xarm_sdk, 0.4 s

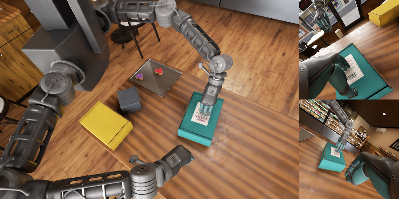R 488 -362 167, 19 19 -96, 64 72 27, 0, tips 14 42 123, 22 51 126, 4 50 125, -12 51 122. L 581 -68 94, 4 12 -99, 26 96 13, 67, tips 15 -5 124, 21 -88 125, 4 -87 125, -12 -89 122. Base. Camera 497 -547 839, -22 53 -82, 97 18 -14
right.set_servo_cartesian([487.5, -362.4, 167.4, 164.4, 0.5, 138.0])
right.set_gripper_position(0)
right.move_thumb(14.1, 41.8, 123.4)
right.move_index(21.7, 50.9, 125.5)
right.move_middle(4.4, 49.8, 124.8)
right.move_ring(-12.5, 51.1, 122.0)
left.set_servo_cartesian([581.2, -68.4, 93.7, 172.5, 0.1, 164.6])
left.set_gripper_position(597)
left.move_thumb(15.3, -5.2, 124.3)
left.move_index(20.8, -88.3, 125.1)
left.move_middle(4.5, -87.0, 124.9)
left.move_ring(-12.3, -88.8, 122.0)
base.move(0.0, 0.0, 0.0)

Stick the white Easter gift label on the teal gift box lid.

right.set_servo_cartesian([487.3, -362.7, 167.2, 164.5, 0.5, 138.0])
right.move_thumb(14.1, 43.6, 122.4)
right.move_index(21.6, 48.6, 124.6)
right.move_middle(4.5, 48.8, 124.3)
left.set_servo_cartesian([581.4, -66.1, 103.1, 172.2, 0.0, 164.6])
left.set_gripper_position(607)
left.move_thumb(15.4, -4.4, 124.3)
left.move_index(20.7, -88.2, 125.2)
left.move_middle(3.8, -89.7, 125.6)
left.move_ring(-12.3, -89.0, 122.1)
